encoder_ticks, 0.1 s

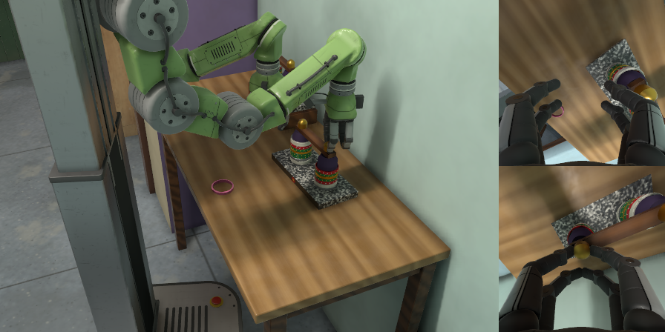R joints -29 5 41 67 119 148 60, 480 23 946, 0 0 -100, 2 100 0, 17, tips 19 -16 146, 18 17 145, -18 5 141, -18 -5 141. L joints -8 -45 56 104 114 154 -75, 321 167 939, 0 0 -100, 95 -30 0, 65, tips 18 41 146, 18 -40 146, -18 -41 147, -18 40 147. Torso joints 785. Base. Camera 202 -999 1617, 5 82 -58, 100 -7 -2
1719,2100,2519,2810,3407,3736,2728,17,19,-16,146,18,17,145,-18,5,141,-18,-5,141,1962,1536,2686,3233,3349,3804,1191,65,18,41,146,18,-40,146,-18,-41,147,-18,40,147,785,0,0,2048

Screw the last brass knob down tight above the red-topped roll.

1727,2110,2473,2866,3365,3787,2989,3,19,12,131,17,-21,123,-18,-20,125,-18,20,125,1962,1535,2686,3234,3349,3804,1191,66,18,41,146,18,-41,146,-18,-40,147,-18,40,146,785,0,0,2048
